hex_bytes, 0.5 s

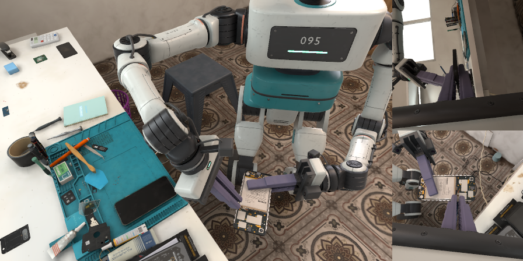R 45 545 279, 47 88 -6, -39 14 -91, 5. L 97 589 339, -100 0 -8, 0 100 0, 8. Camera 640, -6 73 68, 100 8 0

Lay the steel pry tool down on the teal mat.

54872664B6E28F7868FF1800800800800800800FFA
